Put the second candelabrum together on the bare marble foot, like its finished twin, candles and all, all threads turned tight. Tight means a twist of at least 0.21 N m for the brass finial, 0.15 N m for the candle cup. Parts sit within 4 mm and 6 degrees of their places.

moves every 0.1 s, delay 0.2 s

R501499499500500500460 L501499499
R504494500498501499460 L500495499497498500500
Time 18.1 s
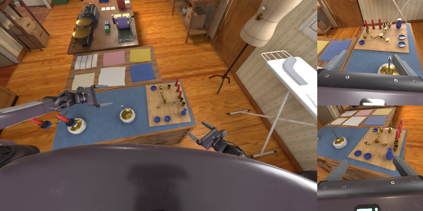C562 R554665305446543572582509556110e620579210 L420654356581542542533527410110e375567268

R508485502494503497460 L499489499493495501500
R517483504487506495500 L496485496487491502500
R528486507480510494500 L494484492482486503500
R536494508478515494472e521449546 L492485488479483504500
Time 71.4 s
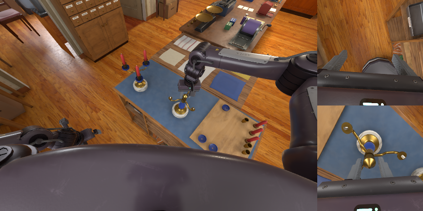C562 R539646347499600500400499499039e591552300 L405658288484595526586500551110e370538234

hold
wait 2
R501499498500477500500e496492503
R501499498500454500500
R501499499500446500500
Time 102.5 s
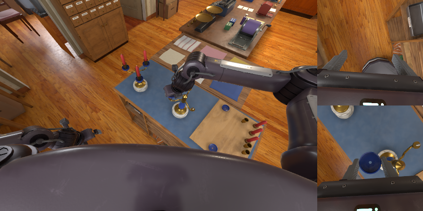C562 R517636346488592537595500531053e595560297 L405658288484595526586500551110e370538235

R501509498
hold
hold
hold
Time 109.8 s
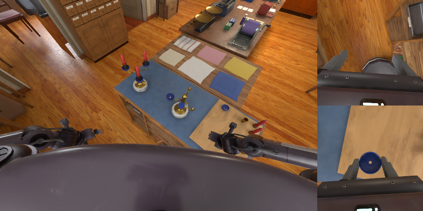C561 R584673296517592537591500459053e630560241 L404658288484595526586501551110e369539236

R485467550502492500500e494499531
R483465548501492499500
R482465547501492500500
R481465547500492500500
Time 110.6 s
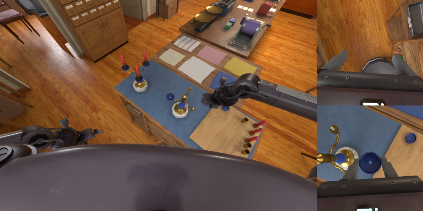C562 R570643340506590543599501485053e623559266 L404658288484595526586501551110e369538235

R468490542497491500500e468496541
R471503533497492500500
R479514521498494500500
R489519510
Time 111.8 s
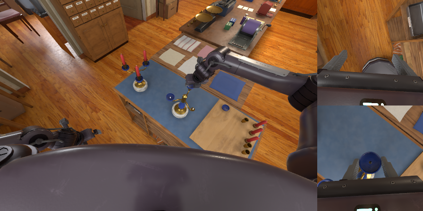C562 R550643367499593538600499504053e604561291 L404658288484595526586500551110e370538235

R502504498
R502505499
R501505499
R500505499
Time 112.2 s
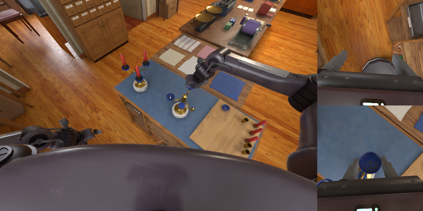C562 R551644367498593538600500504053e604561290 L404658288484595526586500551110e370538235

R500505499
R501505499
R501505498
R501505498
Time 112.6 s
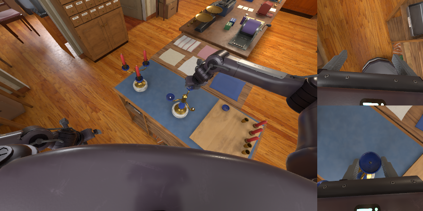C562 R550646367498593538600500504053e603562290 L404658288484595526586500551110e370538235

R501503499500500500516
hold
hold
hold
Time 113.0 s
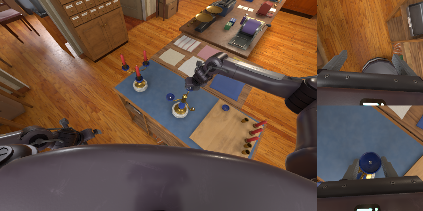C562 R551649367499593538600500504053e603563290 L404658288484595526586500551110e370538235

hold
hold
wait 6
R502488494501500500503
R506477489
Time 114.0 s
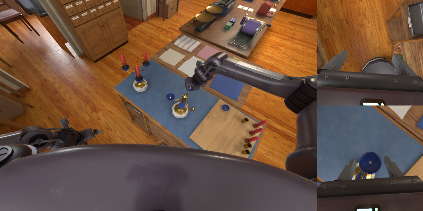C562 R551649367499593538600500504069e603563290 L404658288484595526586500551110e370538235

R519471485501504501500
R534474482501508501500
R550486482501511500500
R560501483500513499500
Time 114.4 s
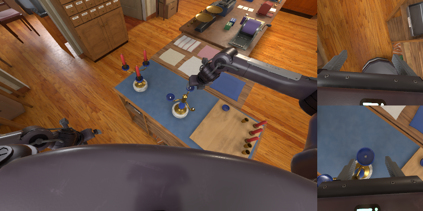C562 R556639362500592539600500500072e609560286 L405658288484595526586500551110e370538234

R562516485499514499500e520499472
R560527486499514499500e516501475
R558533487500513499500e512506477
R557536486500513499500e509508480 L500500499
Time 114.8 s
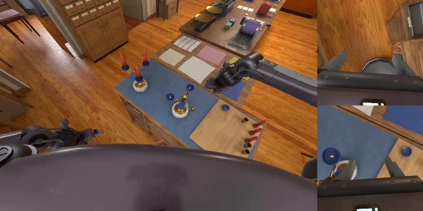C562 R581642356508592538598500480072e619558274 L404658288484595526586500551110e369538235

R554538487501513500500e506506485
R551540488502512500500e503509489
R548542490502510500500
R543543492501509500500
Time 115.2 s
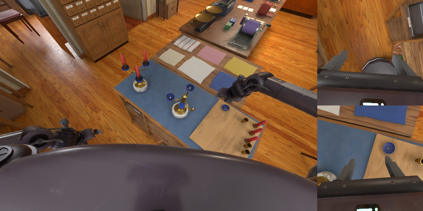C562 R603656351515592536593499463072e623560264 L404658288484595526586500551110e369538235

R532539496501507500500
R521533501501504500500
R511524504
R505516504
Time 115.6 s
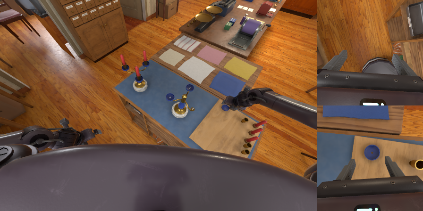C562 R622675348520591535587500451072e622567264 L404658288484595526586501551110e369538235

R501508502501500500500
R500501500
hold
hold
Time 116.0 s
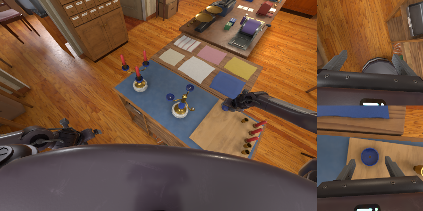C562 R625683349520591536586500450072e619571267 L404658288484595526586501551110e369538235

hold
hold
R499499500
hold
hold
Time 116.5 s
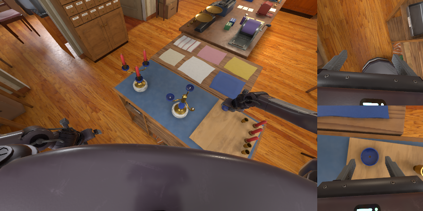C562 R625683349520591536586500450072e619571267 L404658288484595526586501551110e369538235

hold
R500506501
R502513504499501500500
R502515505
R502512505
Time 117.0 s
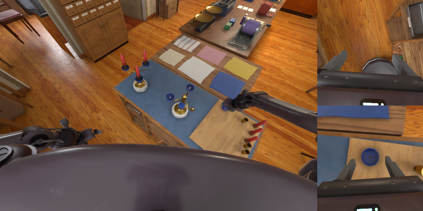C562 R625684350521591536586500449072e619572268 L404658288484595526586500551110e369538235

R502510503
R502509502500500500479
R502506501
R501502500
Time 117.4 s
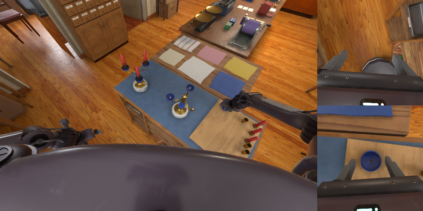C562 R626690352521592535586500449072e615576271 L404658288484595526586501551110e369538235

hold
hold
hold
R500499499501500500495
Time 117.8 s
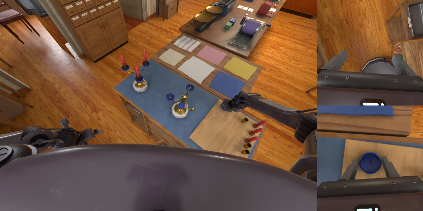C562 R627692353521592534586500449058e613578273 L404658288484595526586501551110e369538235

hold
hold
hold
R499488499
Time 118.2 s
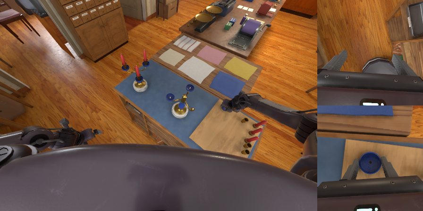C562 R627692353521591535586500449054e613578272 L404658288484595526586501551110e369538235

R496474499499498499500
R488461498499495499500
R476454497499491499500
R466451495498488499500e514473489
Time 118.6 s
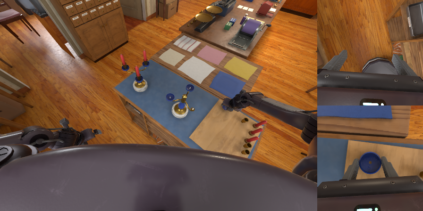C562 R626687353521591535586499450054e616574270 L404658288484595526586501551110e369538235

R459452493498486499500
R454455491498486499500
R452458488499487500500
R451461486500489500500
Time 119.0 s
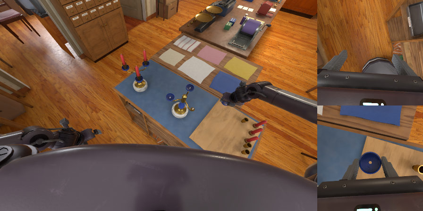C562 R612666351516592537594497465054e623563265 L404658288484595526586501551110e369538235

R449462484501490500500
R448463483502491500500
R448465482503491501500
R447469480503491501500e496493509
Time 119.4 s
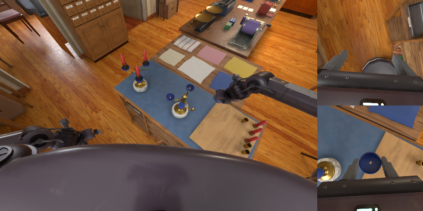C562 R591649346510591539598497482054e625558261 L404658288484595526586501551110e369538235

R446475478502491501500
R447486478500491501500
R451498478498492501500
R462511481497493501500
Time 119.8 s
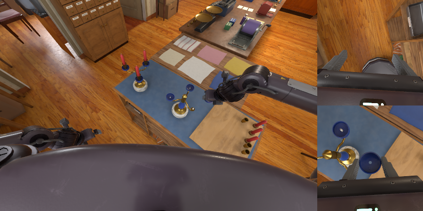C562 R567635337504590544600498496054e624555264 L404658288484595526586501551110e369538235

R475519486497495501500
R489519493
R497515497
R501508499
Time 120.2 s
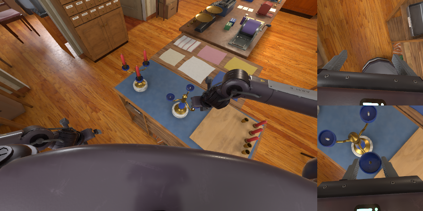C562 R552637330499591541600499505054e619559273 L405658288484595526586500551110e370538235

hold
hold
hold
hold
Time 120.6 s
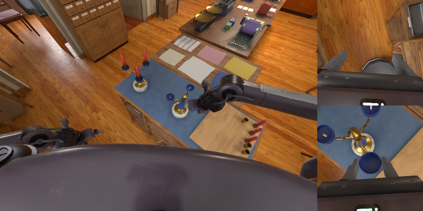C562 R549643329498591541600499506054e618561274 L404658288484595526586500551110e369538235

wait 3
R502500498
R502503498500500501500
R502505499
R502505499
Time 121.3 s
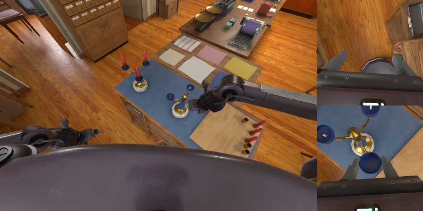C562 R550643329498591541600500506054e619561273 L404658288484595526586500551110e370538235

R501504499
R500505499
R500505499
R501504499
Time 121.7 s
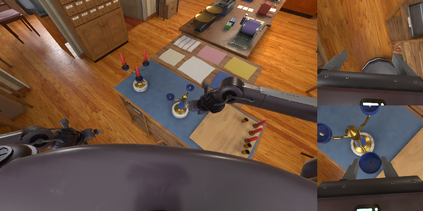C562 R550645329497591541600500506054e619562272 L404658288484595526586500551110e369538235

R501504499
R501505499
R501504499500500500516
hold
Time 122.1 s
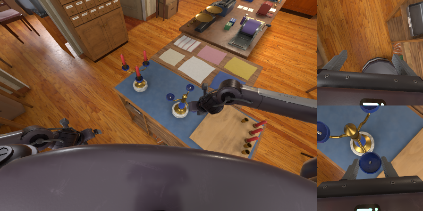C562 R550648329497591541600500506054e619562272 L404658288484595526586500551110e370538235

hold
hold
hold
hold
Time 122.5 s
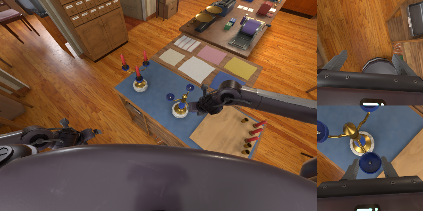C562 R550649329497591540600500506059e619563272 L404658288484595526586500551110e370538235

hold
hold
R501490495500500500478
R504480492500501501500e504488496
R515474492499506503500
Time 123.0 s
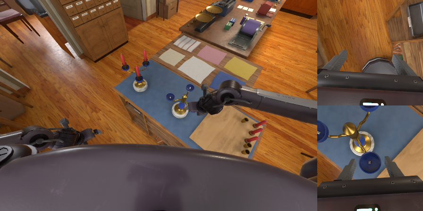C562 R550648329497591540600500506070e619563272 L404658288484595526586500551110e370538235

R530474495497511504500
R547482499495516505500
R558493503494520506500
R562504506493520506500
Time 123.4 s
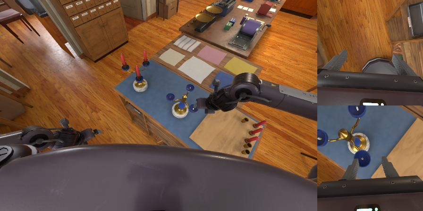C562 R560637327498592538600505495049e624557266 L405658288484595526586500551110e370538235

R562512506492518506500
R562517506492518505500
R562518505492517504500
R561518504492517503500
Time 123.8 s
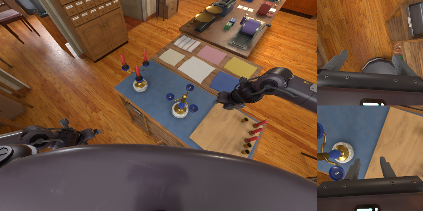C561 R586640329499596528593511465048e628554252 L404658288484595526586501551110e369538235

R560519502492517503500
R560520499493517502500e498501509
R560522497493518502500
R559524494493520502500
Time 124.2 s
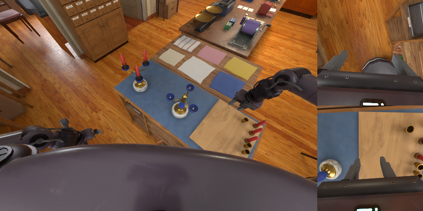C562 R613649331499599516580510440048e628555251 L404658288484595526586501551110e369538235

R555529490493521501500
R550533488494521500500
R542535488495519499500
R529534491497514499500
